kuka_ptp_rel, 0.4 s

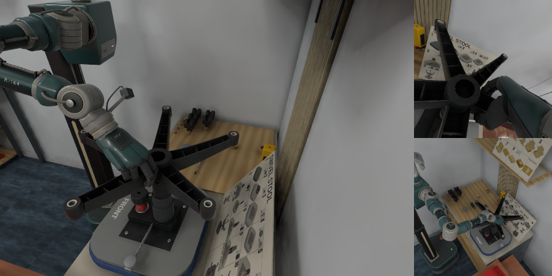R joints 74 106 -91 105 71 -39 41, 408 -552 1022, 7 9 -99, 87 -49 1, 36, tips 14 20 125, 24 71 126, 5 70 126, -10 43 56, -22 42 51. Torso joints 784. Base. Camera 592 -955 1429, -5 82 -57, 100 7 2

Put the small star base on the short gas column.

PTP_REL {A1 -0.63, A2 -0.36, A3 -1.17, A4 -0.43, A5 -0.92, A6 1.70, A7 0.83}
GRIP(21.3)
